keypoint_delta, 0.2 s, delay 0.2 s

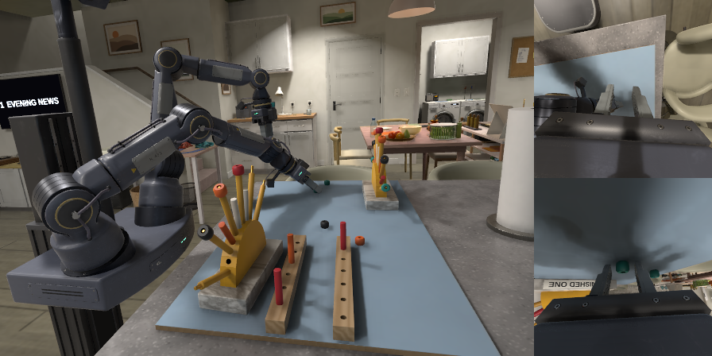R 149 334 1119, 69 69 19, -27 0 96, 38. L -7 170 1218, 8 100 -5, 46 0 89, 30. Base. Camera 361, -2 25 97, 100 7 0

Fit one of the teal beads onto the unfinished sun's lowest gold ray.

R500499499490499537511499465 L500500500 B500500500
